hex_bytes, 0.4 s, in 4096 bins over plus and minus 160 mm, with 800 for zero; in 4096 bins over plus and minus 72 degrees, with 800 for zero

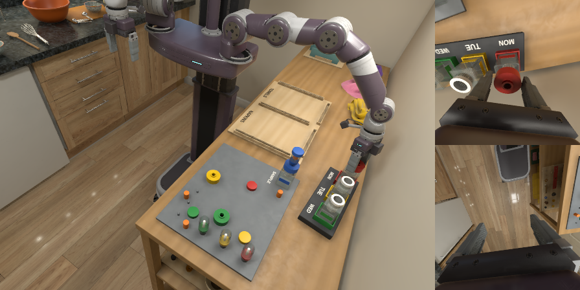R -292 444 899, 0 100 0, 85 0 -52, 94. L 570 647 618, 8 99 -13, 83 1 55, 62. Base. Camera 1641, 7 69 72, 99 -10 0

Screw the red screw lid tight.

8008008008008008000008098048007477F933B576800800800
